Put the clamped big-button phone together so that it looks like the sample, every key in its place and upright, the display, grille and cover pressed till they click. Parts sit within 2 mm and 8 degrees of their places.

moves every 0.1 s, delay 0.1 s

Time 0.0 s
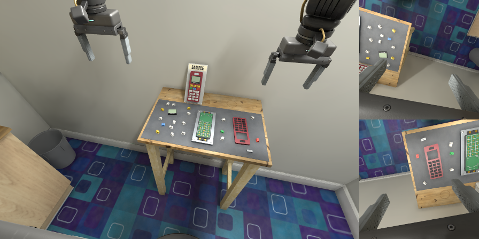C547 R580572353500600500401500516110e600495293 L447559367500600500401500516110e415487312

hold
R501502497500496500500 L500502498500504500500
R502504493500490500500 L500506495500510500500
R504508487500480500500 L499513491500520500500
R506512482500471500500 L498519487500529500500
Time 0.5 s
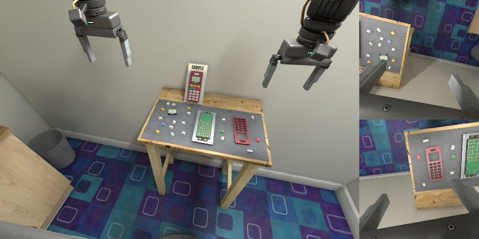C547 R581573350500600500400500502110e602495291 L447562365500600500405500530110e413488312

R508516476500463500500 L497524484500537500500
R508518473500457500500e523498483 L498527481500543500500e482504496
R509520471500455500500e526503484 L498528479500546500500e480509499
R510520470500454500500e527507486 L498529479500546500500e479513502
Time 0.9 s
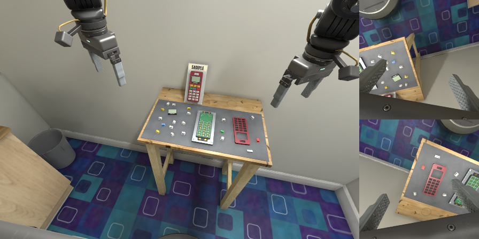C547 R584581340500600500414500448110e612495285 L446572358500600500436500577110e406490311

R509520471500454500500 L497529480500546500500e480516504
R509520471499453500500e526513488 L497530480499546500500e481518505
R509520471499454500500 L498529480499546500500
R510520471499454500500 L498530480500546500500
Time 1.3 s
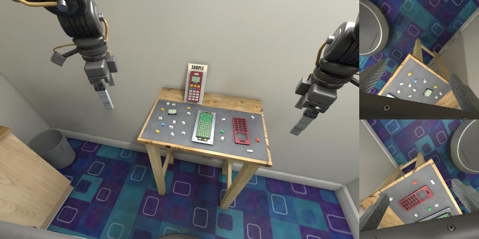C547 R588589328500600500463500407110e623500280 L445584350500600500495500600110e398497313

R509519472500456500500 L498527481500544499500e485519505
R508516475500461500500e520513489 L497524482500539500500e486519506
R506513480500468500500e518515492 L498520486500532500500e491514504
R505511485499475500500 L499517489500525500500e496507503
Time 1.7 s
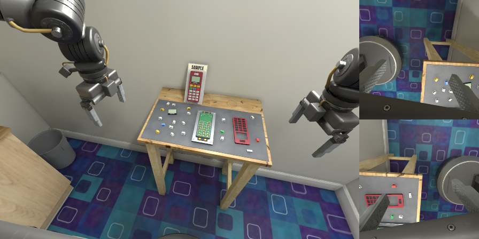C547 R591595318500600500517500401110e631505275 L445595343500600500548500588110e394504315

R504509488499482500500 L500511492500518500500
R502505492500488500500 L499507495500511500500
R501502496500494500500 L499504497500506500500
hold
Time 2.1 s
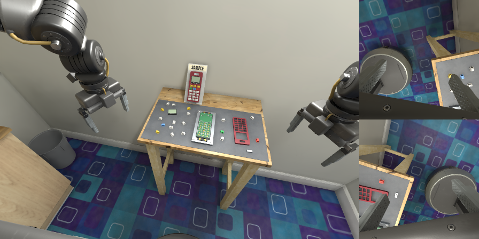C547 R592598315500600500536500407110e633507274 L444598341500600500564500577110e393505316

R500500500500500500500
hold
hold
B502500500
B511500500
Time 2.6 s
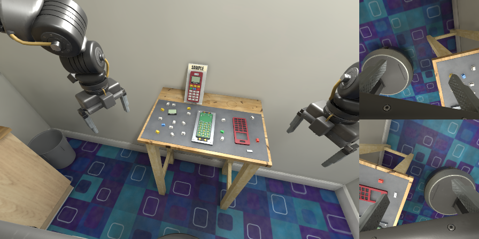C547 R592598315500600500536500407110e633507274 L444598340500600500564500577110e393505316

B526500500
B540500501
B548500501
B548500501
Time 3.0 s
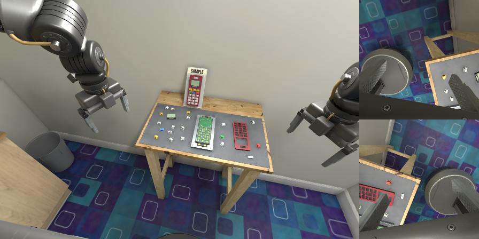C547 R592598315500600500536500407110e633507277 L444598341500600501564500577110e393505319

B539500501
B524500501
hold
hold
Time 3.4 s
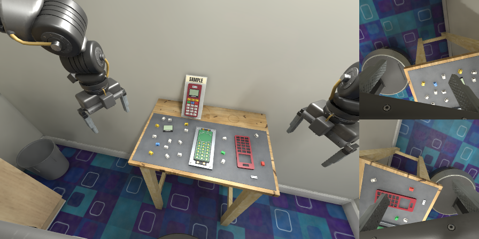C547 R592599314500600499536500407110e632507273 L444599340500600500564500577110e393505314

hold
hold
hold
hold
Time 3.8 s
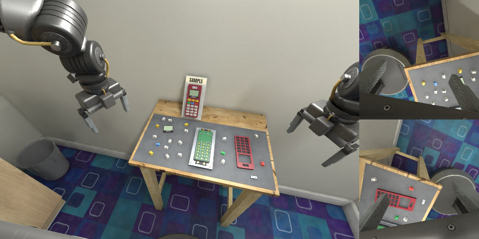C547 R592598315500600500536500407110e633507274 L444598340500600500564500577110e393505316

hold
hold
hold
hold
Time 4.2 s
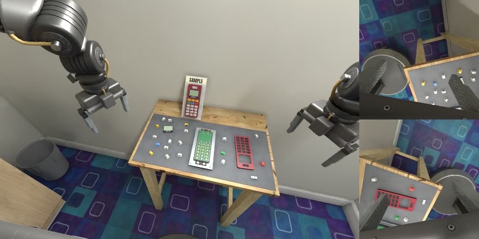C547 R592598315500600500536500407110e633507274 L444598341500600500564500577110e393505316

R492502502500504500500
R482504504500510500500
R469506507500517500500
R459509510500522500500
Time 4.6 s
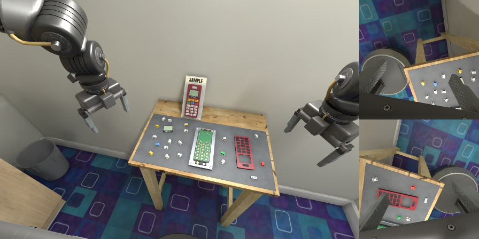C547 R587599316500600500527500404110e629507279 L444598341500600500564500577110e393505316

R450511513500527500500e464501536
R444513514500531500500e457503539
R442513514500532500500e455506538
R443513513500531500500e455509535
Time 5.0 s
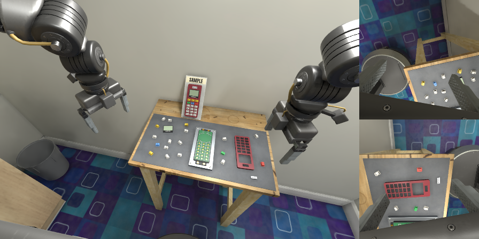C547 R567604321501600500488500401110e612508294 L444598340500600500564500577110e393505315

R449511512501529501500e457510529
R455510511501525501500e462509523
R464508508500520501500
R472506506500516500500
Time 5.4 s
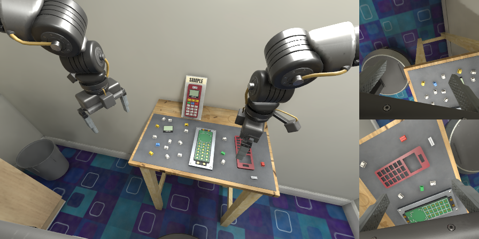C547 R549608325500600500455500411110e600511303 L444598340500600500564500577110e393505315

R482504504500511500500
R489502503500506500500
R495501501
hold
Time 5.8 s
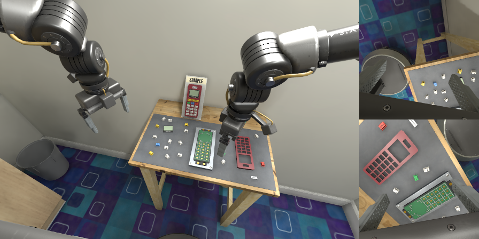C547 R540610327501600499441500420110e591514307 L444598340500600500564500577110e393505315

hold
hold
hold
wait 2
R502518504500500500460
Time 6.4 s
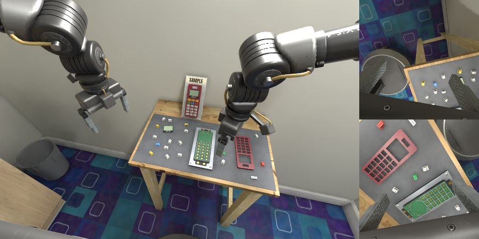C547 R540610327500600500441500419110e591514307 L444598340500600500564500577110e393505316

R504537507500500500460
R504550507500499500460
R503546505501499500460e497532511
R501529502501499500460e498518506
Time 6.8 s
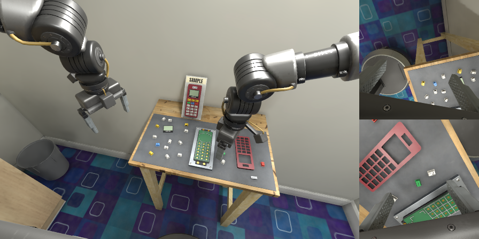C547 R541627329500600499441500419079e590526311 L444598340500600500564500577110e393505315

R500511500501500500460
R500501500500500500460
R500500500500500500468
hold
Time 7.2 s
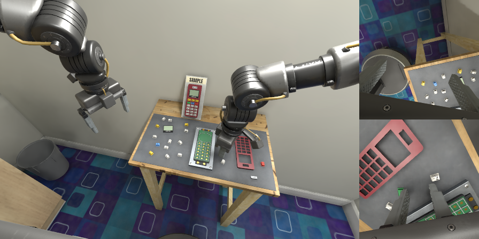C547 R541630330500600500442500419021e590528312 L444598341500600500564500577110e393505316

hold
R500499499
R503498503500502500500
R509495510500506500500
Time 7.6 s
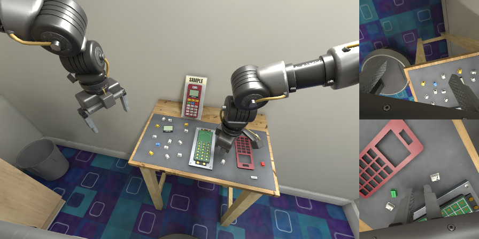C547 R542629330500600500441500419018e590528312 L444598341500600500564500577110e393505316

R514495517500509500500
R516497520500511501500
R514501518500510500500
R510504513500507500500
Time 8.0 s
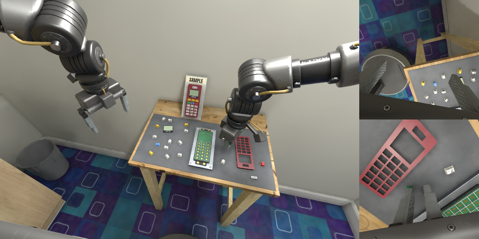C547 R547628337500600500431500428018e594528311 L444598340500600500564500577110e393505315

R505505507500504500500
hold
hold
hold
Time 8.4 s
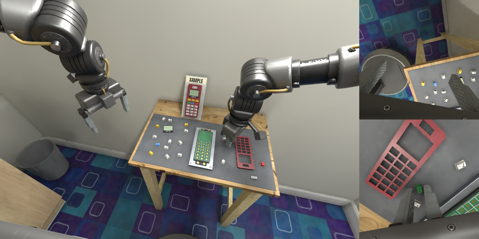C547 R549630339500600500428500431018e594530311 L444598340500600500564500577110e393505315

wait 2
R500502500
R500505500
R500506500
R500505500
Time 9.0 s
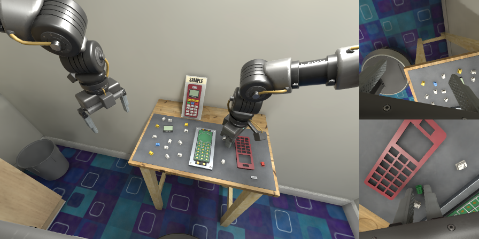C547 R549631339500600500428500430018e594531312 L444598340500600500564500577110e393505315

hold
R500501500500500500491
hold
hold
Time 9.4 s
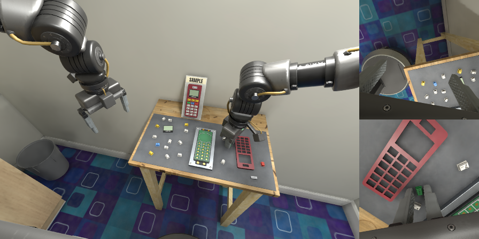C547 R549632339500600500428500430011e594531312 L444598340500600500564500577110e393505315

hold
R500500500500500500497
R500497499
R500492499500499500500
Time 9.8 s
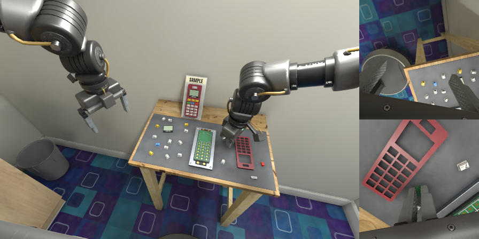C547 R549632339500600500428500430008e594531312 L444598340500600500564500577110e393505315

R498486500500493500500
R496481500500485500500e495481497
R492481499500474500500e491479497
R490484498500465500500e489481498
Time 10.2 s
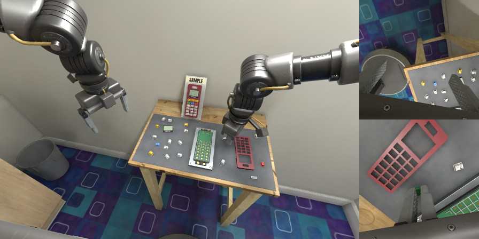C547 R547625339500600500443500418008e592525311 L444598340500600500564500577110e393505316

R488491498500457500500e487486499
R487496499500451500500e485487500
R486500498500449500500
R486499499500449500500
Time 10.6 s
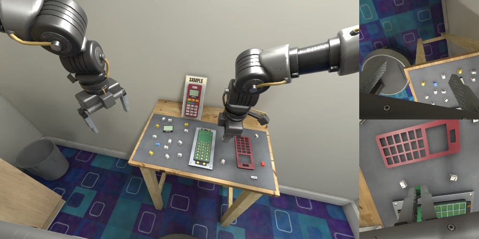C547 R542623338500600500504500400008e586520311 L444598340500600500564500577110e393505315

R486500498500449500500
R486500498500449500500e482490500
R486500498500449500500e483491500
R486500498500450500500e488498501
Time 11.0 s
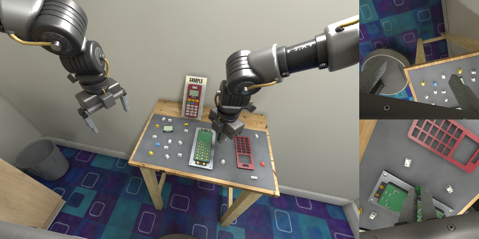C547 R536623338500600500569500427008e579517311 L444598340500600500564500577110e393505316

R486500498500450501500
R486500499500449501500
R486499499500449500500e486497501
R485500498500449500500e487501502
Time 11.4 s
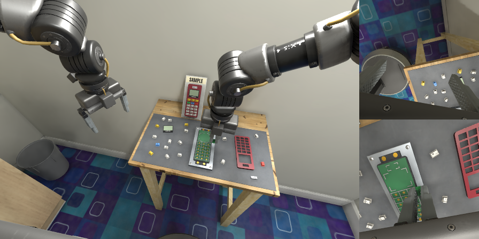C547 R531623337500600500598500480008e576516311 L444598340500600500564500577110e393505315

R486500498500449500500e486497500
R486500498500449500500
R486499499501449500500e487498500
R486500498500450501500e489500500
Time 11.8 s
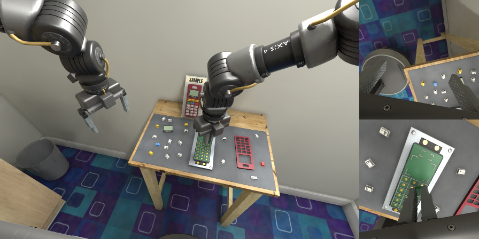C547 R525623337500600500582500557008e568515311 L444598340500600500564500577110e393505316

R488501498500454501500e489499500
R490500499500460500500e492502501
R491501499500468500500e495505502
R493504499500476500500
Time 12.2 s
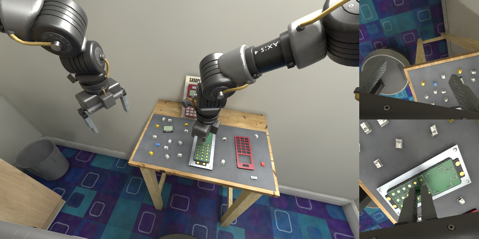C547 R520623336500600500539500592008e565516312 L444598340500600500564500577110e393505316

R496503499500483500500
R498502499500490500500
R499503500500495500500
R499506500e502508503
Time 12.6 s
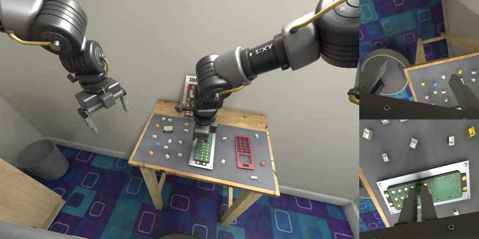C547 R519624336500600500523500597008e563516312 L444598340500600500564500577110e393505315

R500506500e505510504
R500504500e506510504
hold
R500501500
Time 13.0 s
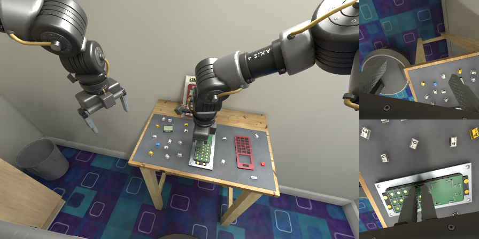C547 R519626336500600500522500598008e565520313 L444598340500600500564500577110e393505315

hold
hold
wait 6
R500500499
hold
